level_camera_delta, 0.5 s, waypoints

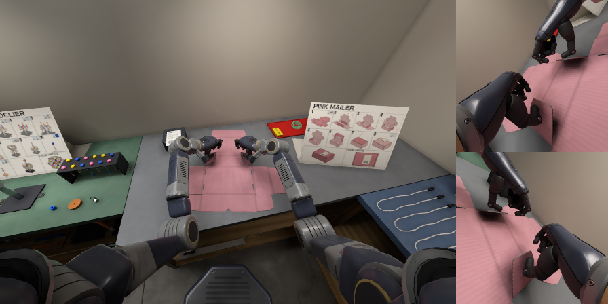R 68 579 537, -21 95 25, -60 -33 73, 20, tips 17 24 106, 17 73 108, 6 44 74, -10 40 66, -21 39 60. L -63 580 538, 21 95 24, -62 32 -72, 20, tips 18 -23 107, 17 -73 108, 6 -44 74, -10 -40 66, -21 -39 59. Base. Head 0 47. Camera 1424, 0 73 68, 100 0 0

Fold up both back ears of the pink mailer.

R485537501482501485503t499497500i500499500m500500501r500500500l500500499 L515537501483499515502t498503500i500500500m500500500r500500500l500500500 B500500500 E500500
